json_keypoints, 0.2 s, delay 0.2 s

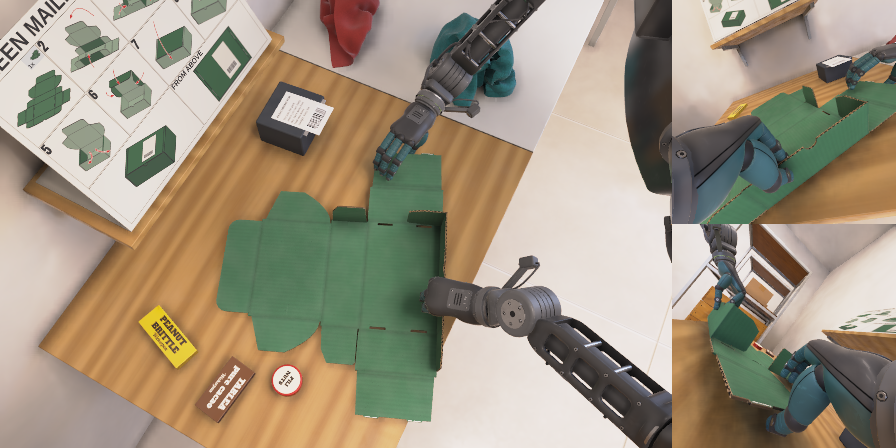R 381 -92 41, 30 55 -78, 35 70 63, 58, tips 15 10 125, 21 84 126, 4 83 126, -12 84 122. L 260 184 77, 7 -21 -97, -100 6 -8, 0, tips 15 -39 124, 21 -51 126, 4 -50 125, -12 -48 121. Base. Camera 346 551 1138, 11 -41 -91, -98 -18 -4
{"right": {"points": [345.8, -158.3, 134.4, 367.6, -119.5, 16.2, 395.2, -65.0, 65.2], "thumb": [14.7, 10.1, 124.8], "index": [21.0, 83.6, 125.7], "middle": [4.1, 83.3, 125.6], "ring": [-12.5, 84.0, 121.8]}, "left": {"points": [251.5, 210.1, 194.3, 249.7, 184.8, 76.6, 269.6, 183.7, 78.2], "thumb": [15.1, -38.8, 123.6], "index": [20.9, -51.3, 125.9], "middle": [3.8, -49.9, 124.7], "ring": [-12.0, -47.6, 121.4]}, "base": [0.0, 0.0, 0.000]}

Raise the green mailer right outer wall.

{"right": {"points": [345.8, -143.9, 158.0, 365.7, -95.2, 43.3, 386.1, -41.5, 96.2], "thumb": [14.8, 10.3, 124.8], "index": [20.9, 83.8, 125.7], "ring": [-12.4, 83.5, 121.7]}, "left": {"points": [253.0, 201.2, 182.4, 250.2, 184.4, 63.2, 270.1, 183.1, 64.6], "thumb": [16.1, -69.9, 107.6], "index": [18.5, -26.3, 112.9], "middle": [4.6, -45.4, 122.9], "ring": [-11.4, -44.4, 120.0]}, "base": [-0.1, 0.1, 0.000]}
